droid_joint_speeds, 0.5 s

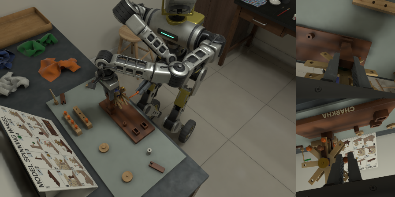R joints 126 -17 -117 116 -111 92 -34, 389 38 136, 86 -19 -47, 21 98 0, 10. L joints 94 -2 -80 60 87 -99 49, 499 -52 145, 3 0 -100, -23 -97 -1, 25. Torso joints 306. Base. Camera 944 473 938, -52 -36 -77, -59 81 2

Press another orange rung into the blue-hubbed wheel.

[-0.01, 0.06, -0.05, -0.06, -0.03, -0.07, -0.07, 1.00, 0.00, 0.00, 0.00, 0.00, 0.00, 0.00, 0.00, 1.00, 0.000, 0.000, 0.000, 0.000]
